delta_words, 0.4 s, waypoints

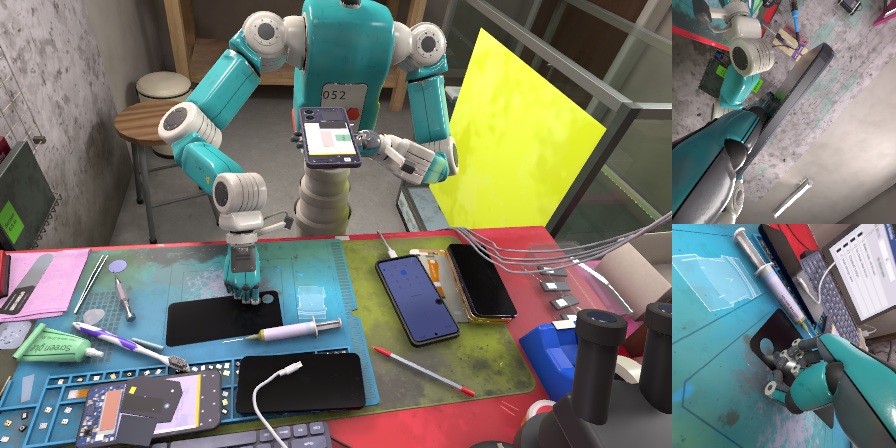R -79 518 376, 0 100 0, 16 0 -99, 0, tips 12 23 72, 14 34 73, 4 29 46, -6 26 40, -14 26 37. L 26 272 514, -47 -88 -7, 87 -47 14, 20, tips 34 -69 49, 18 -96 63, 2 -101 67, -12 -96 64, -27 -82 56. Camera 1273, 7 68 73, 100 -10 0

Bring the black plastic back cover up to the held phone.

R left 4 down 1 away 7 ccw 1 open 1t501510495i500492495m500500497r500500498l500500499 L right 0 close 1t500500500i500500500m500500501r500500500l500501501
